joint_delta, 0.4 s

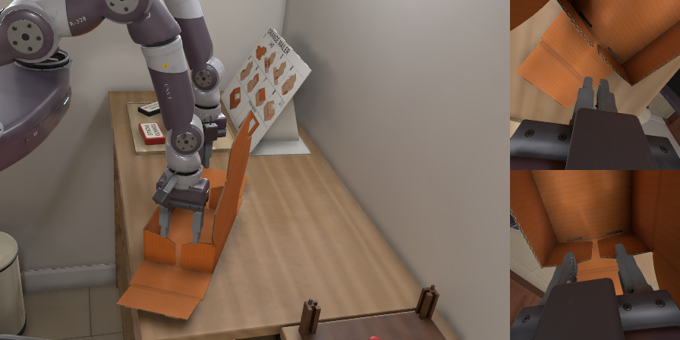R joints -10 56 -4 112 -2 16 -72, 445 -126 89, 0 -1 -100, 99 -12 1, 55. L joints -9 36 28 92 2 24 -53, 450 128 114, 0 -1 -100, -87 -49 1, 9. Torso joints 840. Base. Camera 574 -1072 788, 0 87 -49, 99 5 11

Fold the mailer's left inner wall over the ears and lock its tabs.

R501507503498507493494501 L653591473402489532750491 B500500500
